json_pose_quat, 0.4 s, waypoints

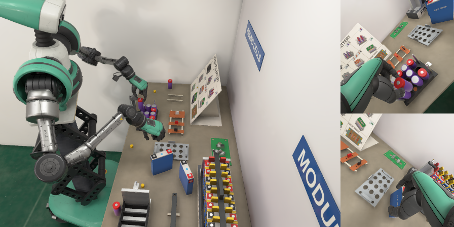R 418 -259 967, 1 10 -99, 99 -11 0, 32, tips 15 14 124, 15 79 126, 6 43 74, -10 41 66, -22 39 59. L 388 69 943, 0 -1 -100, -86 51 0, 14, tips 14 -26 124, 15 -65 125, 6 -45 63, -10 -43 56, -22 -42 50. Base. Camera 322 -1040 1785, 16 74 -65, 98 -20 1
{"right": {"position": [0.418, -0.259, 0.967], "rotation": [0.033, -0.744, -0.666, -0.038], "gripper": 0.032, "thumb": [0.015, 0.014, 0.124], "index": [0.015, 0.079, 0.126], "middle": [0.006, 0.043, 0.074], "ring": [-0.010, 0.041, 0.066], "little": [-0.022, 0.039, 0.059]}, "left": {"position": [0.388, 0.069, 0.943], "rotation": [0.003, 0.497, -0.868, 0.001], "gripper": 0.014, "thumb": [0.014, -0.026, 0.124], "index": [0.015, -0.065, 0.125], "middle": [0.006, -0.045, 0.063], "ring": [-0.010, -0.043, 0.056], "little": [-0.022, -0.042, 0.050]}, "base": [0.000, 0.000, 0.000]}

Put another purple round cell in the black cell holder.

{"right": {"position": [0.333, -0.402, 0.999], "rotation": [0.055, -0.767, -0.635, -0.072], "little": [-0.021, 0.039, 0.060]}, "left": {"position": [0.388, 0.069, 0.944], "gripper": 0.000, "thumb": [0.017, -0.042, 0.120], "index": [0.017, -0.049, 0.120], "middle": [0.006, -0.044, 0.063], "ring": [-0.010, -0.042, 0.057]}}
